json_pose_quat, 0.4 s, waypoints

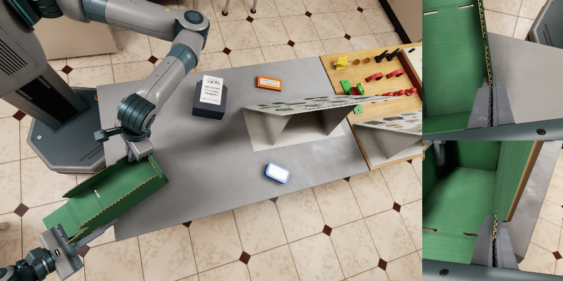R 662 -60 34, 12 83 -55, 99 -15 0, 2. L 546 109 45, -2 -31 -95, -99 14 -3, 3. Base. Camera 775 119 769, -11 30 -95, 70 70 14
{"right": {"position": [0.662, -0.060, 0.034], "rotation": [0.312, -0.666, -0.574, -0.360], "gripper": 0.002}, "left": {"position": [0.546, 0.109, 0.045], "rotation": [0.110, 0.644, -0.749, 0.113], "gripper": 0.003}, "base": [0.000, 0.000, 0.000]}

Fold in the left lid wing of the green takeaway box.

{"right": {"position": [0.663, -0.009, 0.037], "rotation": [0.313, -0.664, -0.576, -0.360], "gripper": 0.000}, "left": {"position": [0.556, 0.165, 0.047], "rotation": [0.105, 0.646, -0.746, 0.122], "gripper": 0.000}, "base": [0.000, 0.000, 0.001]}
